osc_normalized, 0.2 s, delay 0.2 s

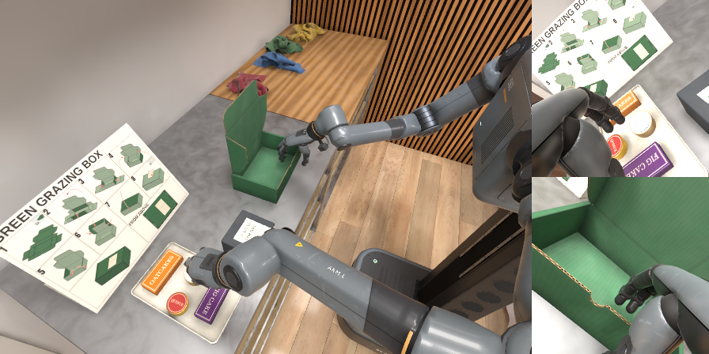R 589 -15 857, 0 0 -100, 99 11 0, 62, tips 17 8 123, 27 86 125, 6 86 124, -16 86 121. L 568 491 942, 0 0 -100, -100 0 0, 75, tips 17 -1 124, 28 -92 125, 6 -92 125, -13 -41 67. Base. Camera 356 658 1555, 30 -59 -75, -89 -45 -1

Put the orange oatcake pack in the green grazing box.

[-0.003, -0.121, 0.163, 0.031, -0.052, 0.134, -0.29, 0.000, 0.000, 0.000, 0.000, 0.000, 0.000, 0.000, 0.000, 0.000, 0.000, 0.000, 0.000, 0.000, 0.000, 0.000, 0.000, 0.000, 0.000, -0.56, 0.000, 0.000, 0.000, 0.000, 0.000, 0.000, 0.000, 0.000, 0.000, 0.000, 0.000, 0.000, 0.000, 0.000, 0.000]
